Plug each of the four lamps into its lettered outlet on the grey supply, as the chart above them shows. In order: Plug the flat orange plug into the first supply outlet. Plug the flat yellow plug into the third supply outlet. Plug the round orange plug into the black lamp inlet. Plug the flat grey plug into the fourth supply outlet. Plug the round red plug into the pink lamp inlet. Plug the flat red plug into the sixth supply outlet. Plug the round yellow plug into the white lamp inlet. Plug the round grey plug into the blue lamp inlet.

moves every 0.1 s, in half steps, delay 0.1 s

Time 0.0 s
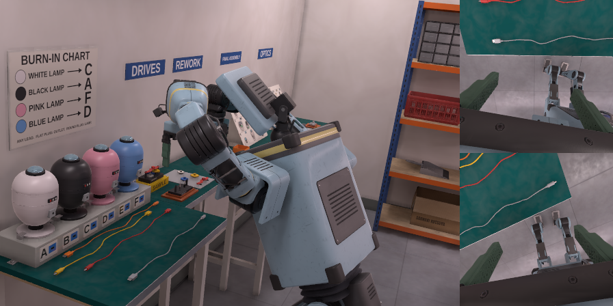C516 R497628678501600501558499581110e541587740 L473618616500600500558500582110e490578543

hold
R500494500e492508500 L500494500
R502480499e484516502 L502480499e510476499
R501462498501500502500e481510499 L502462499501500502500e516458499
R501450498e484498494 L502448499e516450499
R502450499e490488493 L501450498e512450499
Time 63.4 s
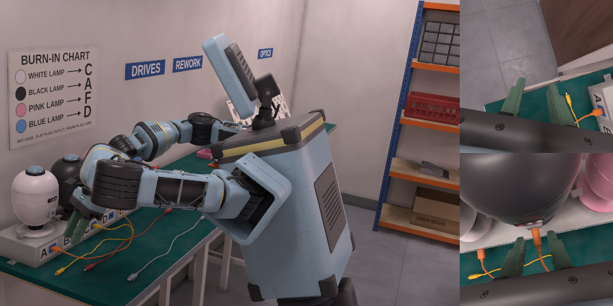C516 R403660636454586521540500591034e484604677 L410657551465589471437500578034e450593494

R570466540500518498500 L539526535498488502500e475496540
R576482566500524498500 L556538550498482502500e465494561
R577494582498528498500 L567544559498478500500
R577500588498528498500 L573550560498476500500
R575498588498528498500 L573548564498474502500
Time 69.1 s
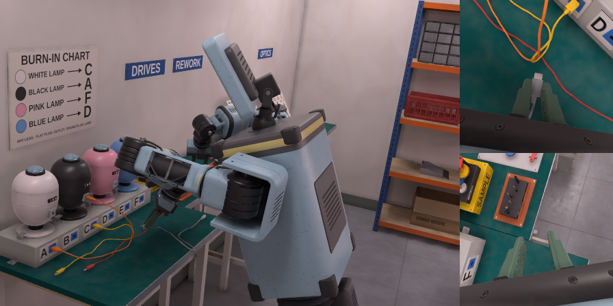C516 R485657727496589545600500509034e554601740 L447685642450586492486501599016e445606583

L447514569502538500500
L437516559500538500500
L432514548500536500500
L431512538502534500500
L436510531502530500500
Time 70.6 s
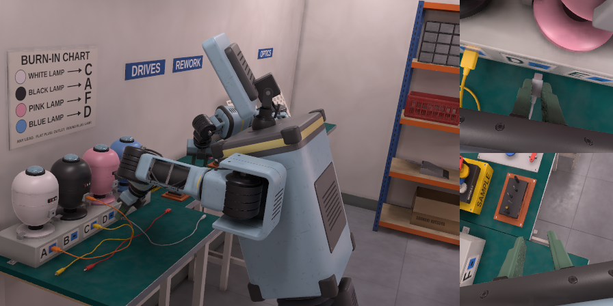C516 R485657727496589545600500509034e554601740 L419690665454587519539500592016e446612584

L492502503500502500500
L490502505
L490500505
L488498505
L486500505
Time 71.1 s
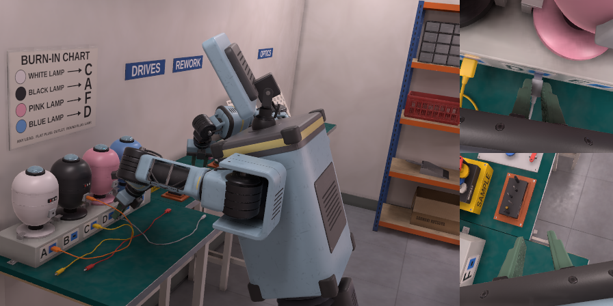C516 R485657727496589545600500509034e554601740 L416690666454587520540500592016e446613584

L482500505
L479500508
L475500508
L477500508
hold
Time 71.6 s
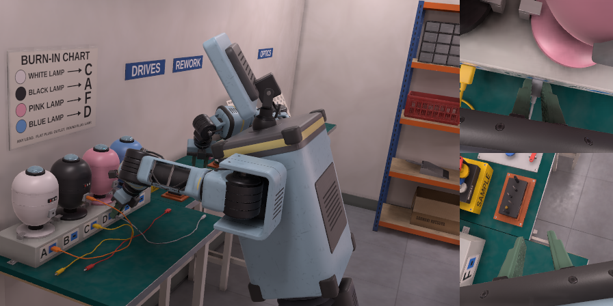C516 R485657727496589545600500509034e554601740 L414690667455587519540500592016e447614585

hold
L490500503
L496500500
L500500500
L504500498
hold
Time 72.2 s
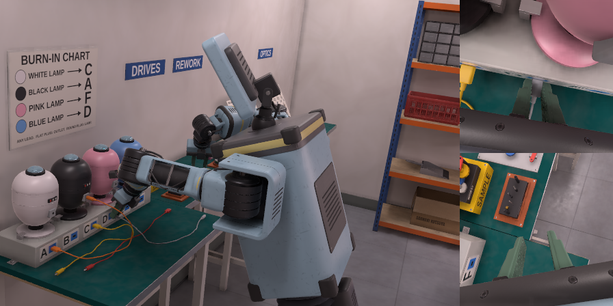C516 R484657727496589545600500509034e554601740 L414690667454587520540500592016e446614585

hold
L504500498500500500518
hold
hold
L500500500
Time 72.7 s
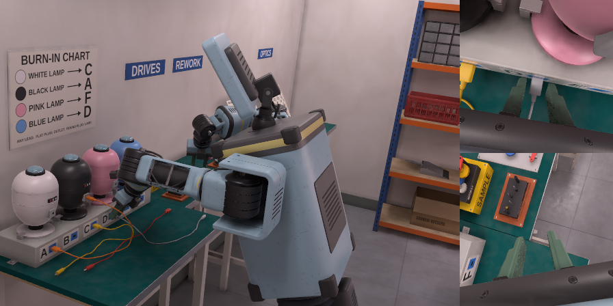C516 R485657727496589545600500509034e554601740 L415690667454586520540500592034e446614584

L502498500
L512482495
L523466486500498500495
L526448472500492500500e488450479
L525438458500486498500e488440473
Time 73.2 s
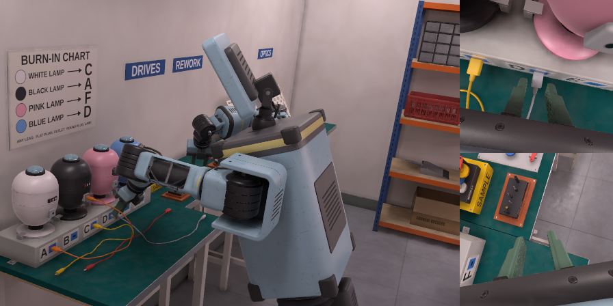C516 R485657727496589545600500509034e554601740 L418685664454586520539500592029e445610583

L509436443500476500500e487442465
L496438430500466500500e487450459
L490440423500462498500
L488442423500462498500
L488448421498460500500
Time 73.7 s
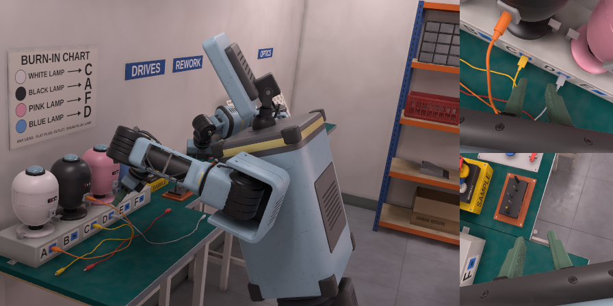C516 R485657727496589545600500509034e554600740 L419668647450586507513499599029e441596572

L487454419498460500500
L488464421500460498500
L487474421500460498500
L489488417498462500500
L489500411498462500500
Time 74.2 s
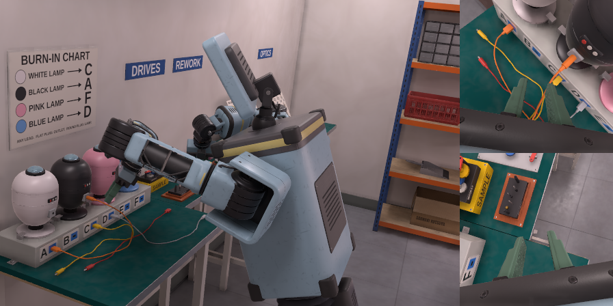C516 R485657727496589545600500509034e554600740 L416658626451587489477499597029e439588559

L489516409500462500500
L489526411500462500500e492508454
L489536411498460498500e492512456
L491542416500462498500e492520456
L494554426500462500500e491530469
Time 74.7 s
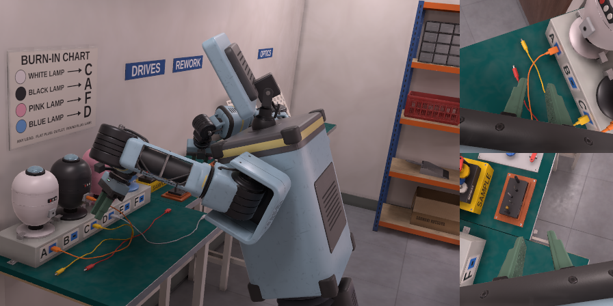C516 R485657727496589545600499509034e554601740 L413665601459587472443500582029e437589546

L495556444500462502500e494528480
L501572462498464498500
L500572480500466500500
L503578490500470500500
L502572496500472500500
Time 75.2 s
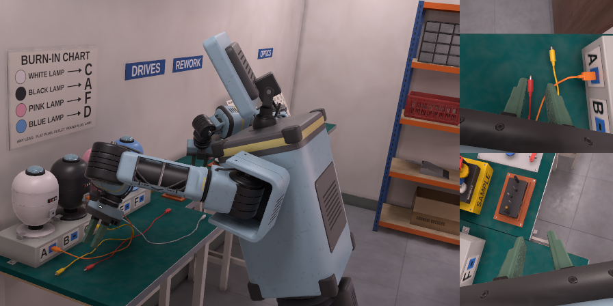C516 R485657727496589545600499509034e554600740 L413682590471587460419500559029e435599543

R500498500 L504560500500476500500
L504544500500482500500
L502522500
L500506500
hold
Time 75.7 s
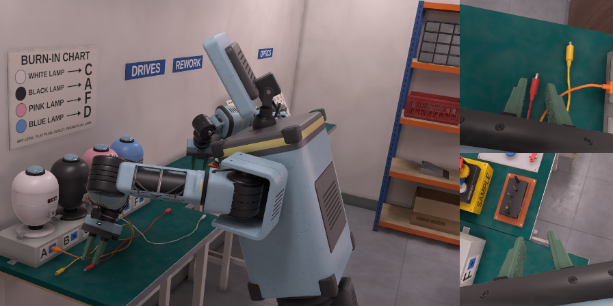C516 R484657727496589545600500509034e554600740 L413694589478587455411500545029e434609547

hold
L500510500
L500518498
L500522496500502500500
L498518496
L500512498
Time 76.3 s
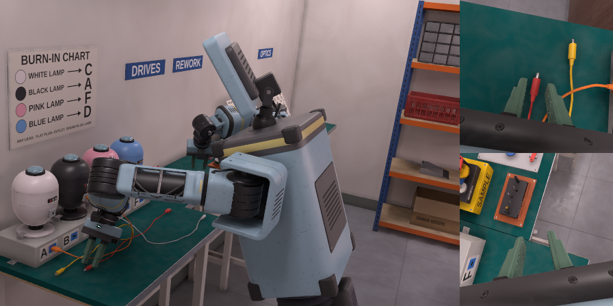C516 R485657727496589545600500509034e554600740 L413697589477587456411500546029e434611547

hold
hold
L500500500500500500471
hold
hold
hold
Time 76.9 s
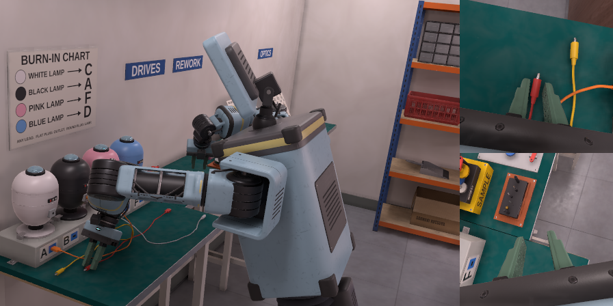C516 R485657727496589545600500509034e554600740 L413699589477587456411500546014e434612548

hold
hold
L500480500500506500500
L500456502500514500500
L506434505500524500500e499450484
L521424508500530500500e502438480
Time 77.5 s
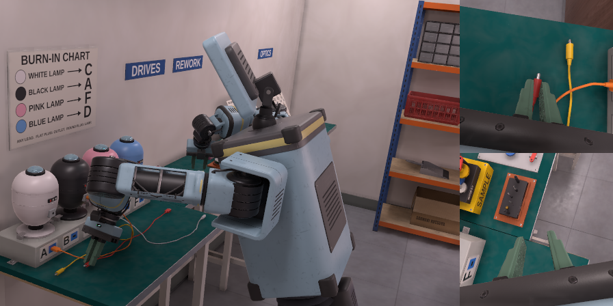C516 R484657727496589545600500509034e554600740 L413694589475587457414500551011e434608546

L547438516500534500500
L568458527500534500500
L587482537498534498500
L588486549500534500500
L577486560500532500500
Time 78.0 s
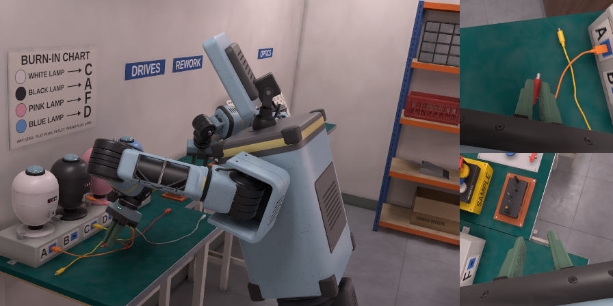C516 R485657727496589545600499509034e554600740 L427680595462587467434500575010e435597546

L566482573500532498500
L553478584500534498500
L543476589500536500500
L536474595500536500500e524480570
L530472600500534500500e525480566
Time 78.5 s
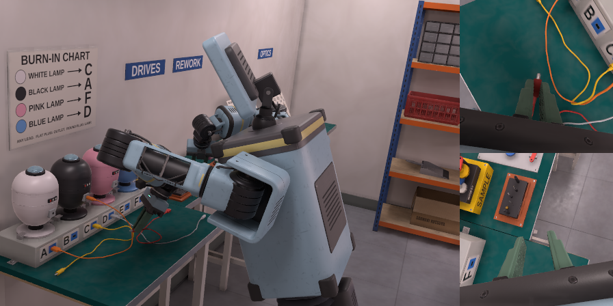C516 R485657727496589545600500509034e554600740 L444675615454587480461500592010e438595563

L522470603502536500500
L512472599502536500500
L498472598500536500500
L486476595500534500500
L467478593502534500500
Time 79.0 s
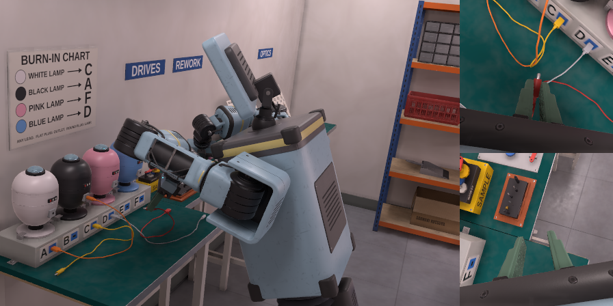C516 R485657727496589545600500509034e554601740 L449668642450587496493501600011e445592579

L449480588502534500500
L432484580502534500500
L428488572502532500500
L428494558500528500500
L435498543500524502500
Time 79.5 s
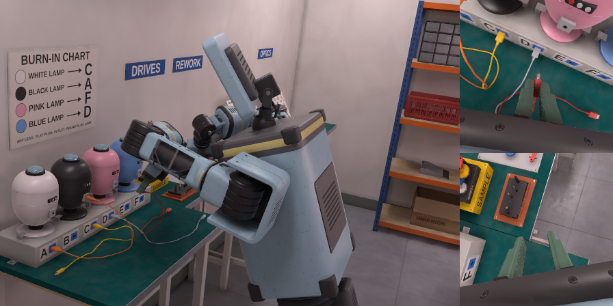C516 R485657727496589545600500509034e554601740 L435663665452587512524500597010e448595585

L444502531502518502500
L455502520502514500500
L477502508
L492500501
hold
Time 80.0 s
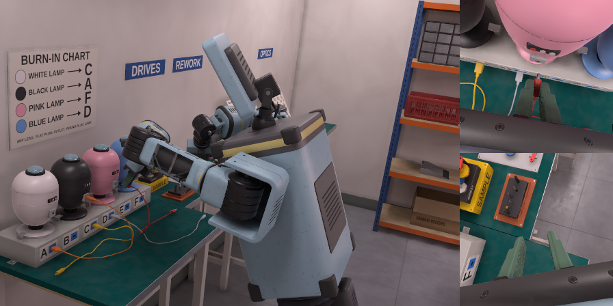C516 R484657727496589545600500509034e554601740 L422663673455587519539500592010e449599587

hold
hold
L494500498
L490502499500502502500
L488502499
L490502499
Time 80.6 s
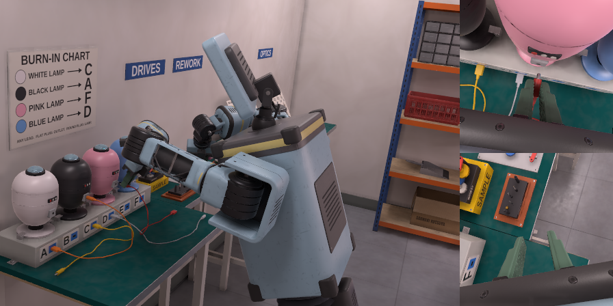C516 R485657727496589545600500509034e554601740 L421662673454587520539500592010e448599587

L490500501
L490500503
L488500505
L488500505
L487500507
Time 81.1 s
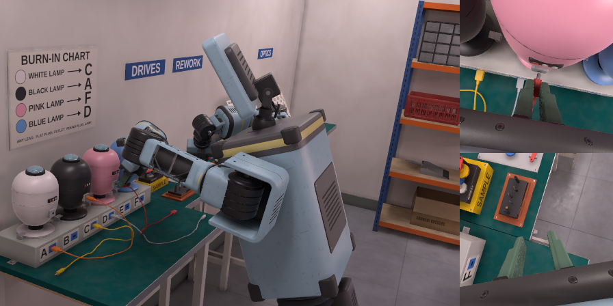C516 R485657727496589545600500509034e554601740 L418663673454587520540500592010e448600587

L483500507
L481500508
L477500510
hold
hold
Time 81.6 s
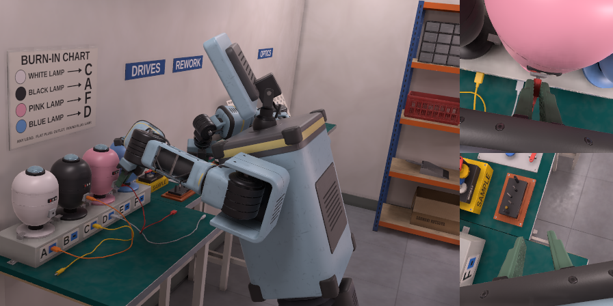C516 R485656727496589545600500509034e554601740 L416663674455588519540500592011e450601589

hold
L486498505
hold
L492498505
L496498502
L500498500
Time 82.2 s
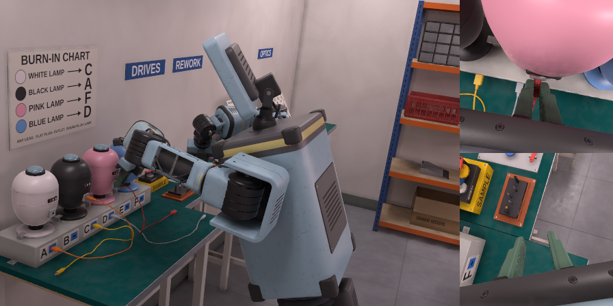C516 R485657727496589545600500509034e554601740 L416663674455587519540500592010e450601589

L504498500
hold
L504498500
hold
hold
L502500500
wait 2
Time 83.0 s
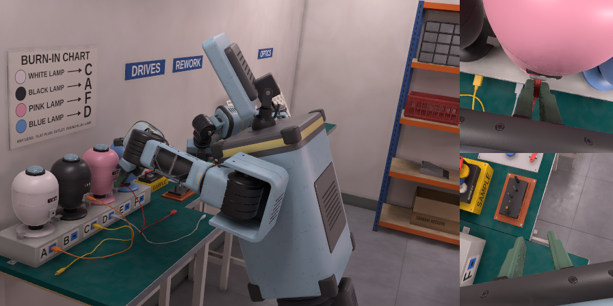C516 R485657727496589545600500509034e554601740 L416663674454586520540500592010e449601588

hold
L502500500500500500524
hold
hold
hold
R496504496500502500500 L504494498
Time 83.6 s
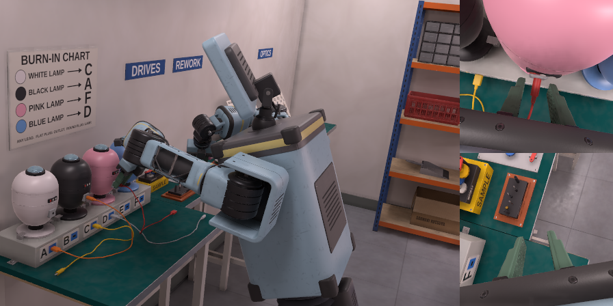C516 R485657727496589545600500509034e554601740 L416663674454586520540500592034e449601588

R487516487500506500500 L517478491
R474532474502512500500 L528464478500498498500
R461546461504520500500 L530458451500492498500
R450558452504524500500 L522462426500484498500
R445564446502526500500 L508478403500476498500
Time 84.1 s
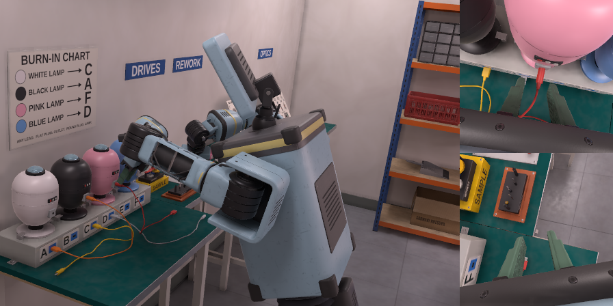C516 R479663722501588547600499500034e543602738 L421656669454587519537500593034e447595583

R447566446502526500500 L497492392500472498500
R452568452502526502500 L491498386498470498500
R461570461502526502500e428534458 L491500386498472498500
R476570474502524502500 L491502388500472498500
R487564485502518500500 L489502387500472498500e487488415
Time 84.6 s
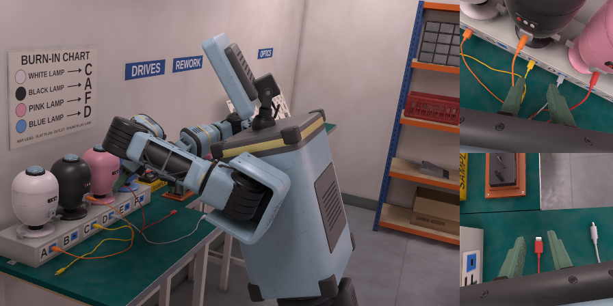C516 R466682709513587547597499474034e518611727 L421653640451587508514499599034e440588562

R496554494502514500500 L487504385498470498500e493484420
R500538500502508502500 L485504387500468498500
L487508387500468498500
R500502502500500500500 L485504387500468498500
L485506387498470496500
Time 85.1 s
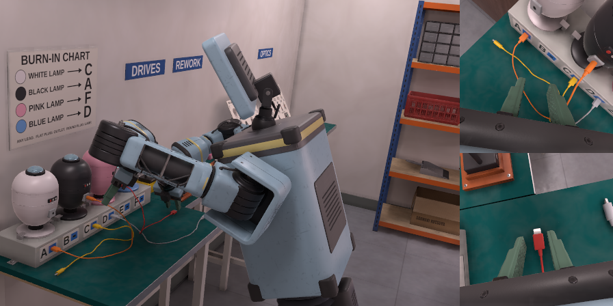C516 R464694707518586547593500464034e513617722 L418654610452588495486498599034e438585539

L485508387498470498500
L485506389500470498500e517506416
L485506389500470498500e521508418
L485506389498470498500e525510418
L485508391498472498500e529516417
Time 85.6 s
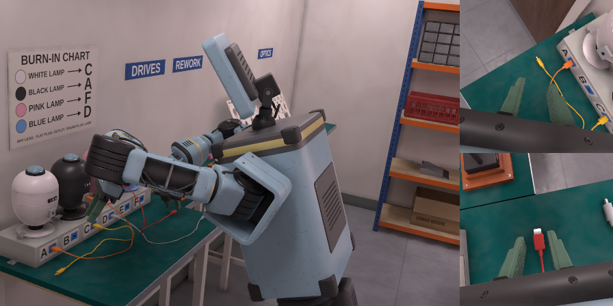C516 R464694707518586547593500464034e513617722 L414655579457589482459499591034e442587515

L487506393500472498500e534518421
L488504407500474500500
L490502433500482500500
L495504458498488498500
L498500480
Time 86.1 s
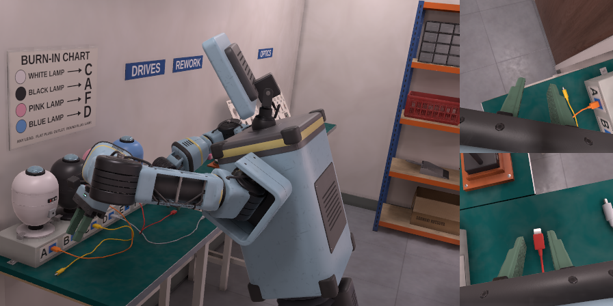C516 R464694707518586547593500464034e513617722 L410657554464589473439499579034e450592496

R500500500 L500500496
hold
hold
R500510498500504500500
R500520498500508500500
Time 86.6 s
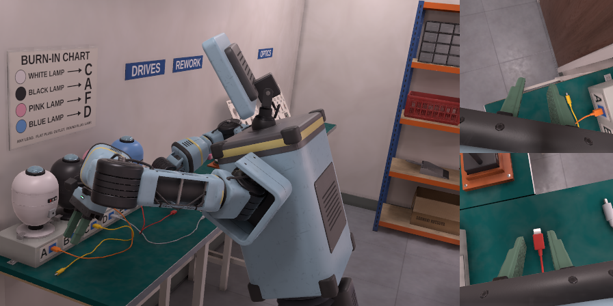C516 R464694707518586547593500463034e513617722 L410657551465589471437500578034e450593495

R502524498500510500500
R502520498500508500500
hold
R500504498
R500500500500500502466
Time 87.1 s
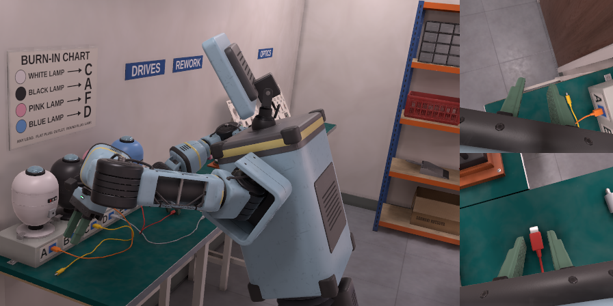C516 R465698707522586546591500458034e512621721 L410657551465589471437500578034e450593495

R500500500
hold
hold
hold
hold
R498496500500494500500
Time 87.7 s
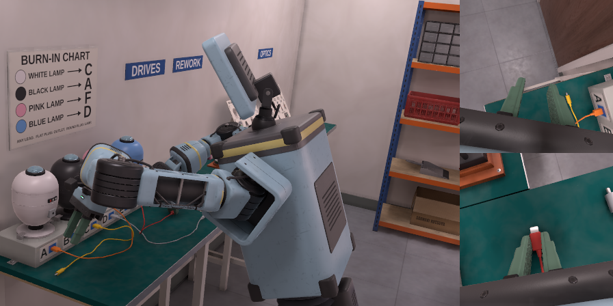C516 R465698707521586546591501458016e512620721 L410657551465589471437500578034e450593495

R498490500500486500500
R498484500500476500500
R496478502500470498500
R492476503500466500500
R492478501500464500500
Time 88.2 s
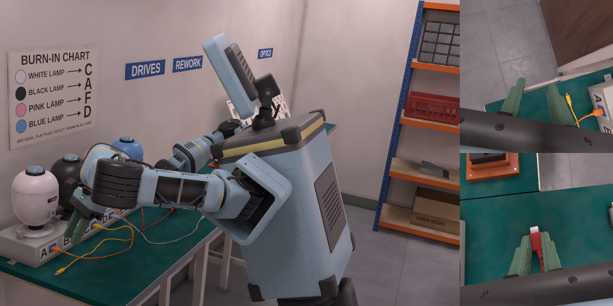C516 R464694707512586549597500476016e514618723 L410657551465589471437500578034e450593495

R490482501500464500500
R490482503500464500500
R488484501500464500500
R486484499500464500500
R482486499500464500500
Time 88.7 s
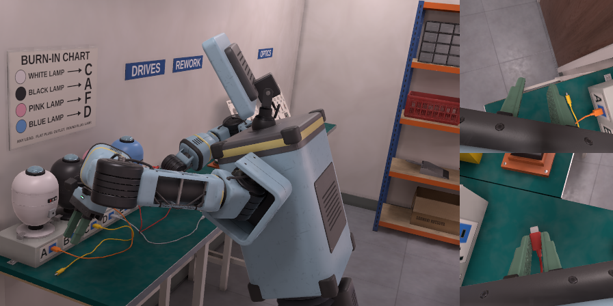C516 R461690707495587550599500510016e518613726 L410657551465589471437500578034e450593495

R478486502500464500500
R476490502500464500500
R472494502500464500500
R470498500500462500500
R470500502500462500500
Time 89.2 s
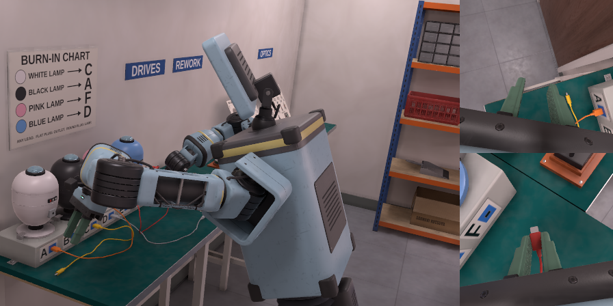C516 R454687708478587545590500544016e521610728 L410657551465589471437500578034e450593495

R472502502500464500500
R474502502500464502500e506492503
R474504502500464502500
R474504502500464500500
R472504504500464500500
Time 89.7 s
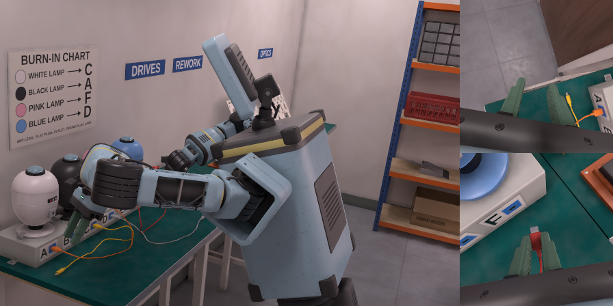C516 R447688708464586535570500571016e523609730 L410657551465589471437500578034e450593495

R474506504500464500500
R476508506500466500500
R478508504500468500500
R484506503500476500500
R490504503500484500500
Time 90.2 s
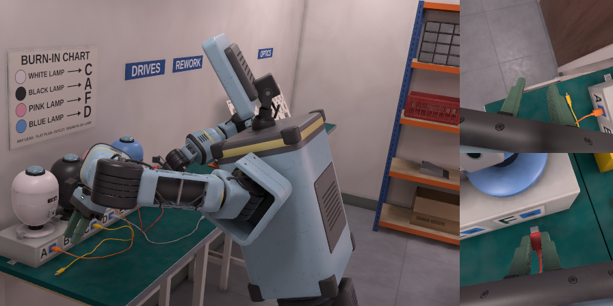C516 R440690709455587522544500590016e526609731 L410657551465589471437500578034e450593495

R494502502500492502500
hold
R500500500500500500500
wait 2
R492500505
R485500509
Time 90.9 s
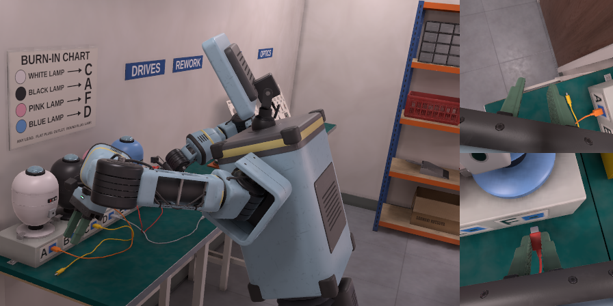C516 R439690710454586520539500592016e526609731 L410657551465589471437500578034e450593495

R487502509500502498500
R489500507
R488500505500500500500
R488500505
R487500507
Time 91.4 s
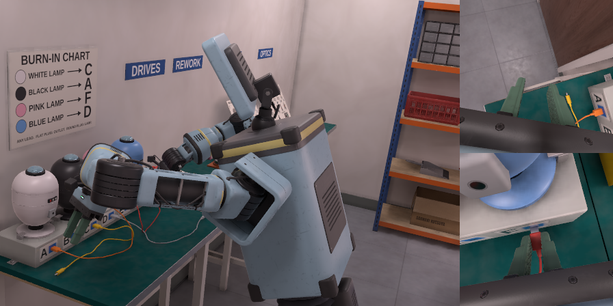C516 R436690711454587520540500592016e524609730 L410657551465589471437500578034e450593495

R483500509
R479500510
R477500512
R481500510
hold
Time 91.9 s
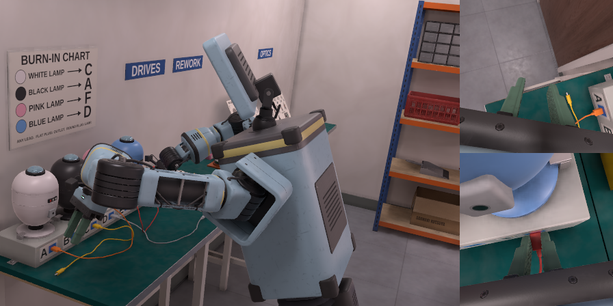C516 R434690712456588519540500592016e522610729 L410657551465589471437500578034e450593495

hold
hold
R488500505
R494500502
R498500500
R502498498
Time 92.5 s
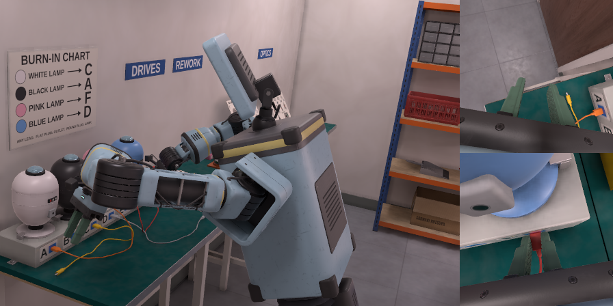C516 R434690712455587520540500592016e522610729 L410657551465589471437500578034e450593495

hold
R502498498
hold
hold
R500500500
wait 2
